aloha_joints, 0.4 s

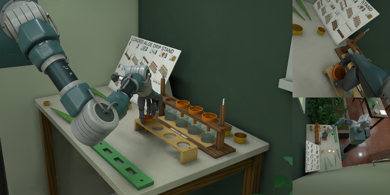R joints 21 46 -40 116 42 -63 11, 470 -110 65, 0 0 -100, 81 59 -1, 46, tips 15 14 125, 24 76 126, 6 76 125, -10 40 62, -21 40 56. Torso joints 770. Base. Camera -91 -1174 595, 43 83 -35, 89 -46 1
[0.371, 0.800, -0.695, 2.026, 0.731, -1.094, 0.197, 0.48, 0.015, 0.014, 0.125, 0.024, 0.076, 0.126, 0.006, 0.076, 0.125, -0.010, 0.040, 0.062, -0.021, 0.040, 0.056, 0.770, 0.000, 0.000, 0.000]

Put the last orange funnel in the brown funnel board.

[0.405, 0.810, -0.681, 2.065, 0.760, -1.151, 0.216, 0.33, 0.016, 0.027, 0.123, 0.023, 0.069, 0.124, 0.006, 0.070, 0.124, -0.010, 0.041, 0.058, -0.021, 0.040, 0.052, 0.770, 0.000, 0.000, 0.000]
